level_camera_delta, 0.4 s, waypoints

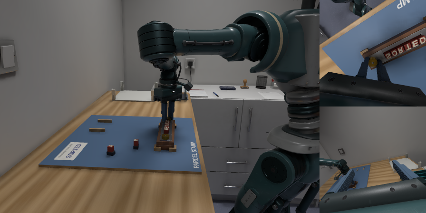R 295 45 1153, -100 7 -1, -1 4 100, 110. L 34 307 881, 0 100 0, -72 0 -70, 23. Base. Camera 363, 0 29 96, 100 -1 0

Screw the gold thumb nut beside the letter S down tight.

R500500500 L500500500500520500492 B500500500
